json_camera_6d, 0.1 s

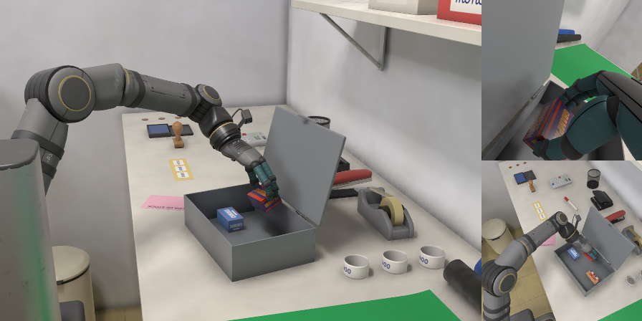R 47 58 1071, 38 88 30, 42 13 -90, 51, tips 13 8 105, 18 71 105, 4 72 105. Camera 516, 0 -94 -33
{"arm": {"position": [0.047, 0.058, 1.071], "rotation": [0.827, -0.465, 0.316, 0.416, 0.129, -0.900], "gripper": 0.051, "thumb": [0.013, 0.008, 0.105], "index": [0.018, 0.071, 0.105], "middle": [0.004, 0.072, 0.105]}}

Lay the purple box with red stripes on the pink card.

{"arm": {"position": [0.047, 0.050, 1.068], "rotation": [0.827, -0.465, 0.316, 0.417, 0.130, -0.900], "gripper": 0.036, "thumb": [0.013, 0.019, 0.104], "index": [0.018, 0.065, 0.105], "middle": [0.004, 0.066, 0.104]}}
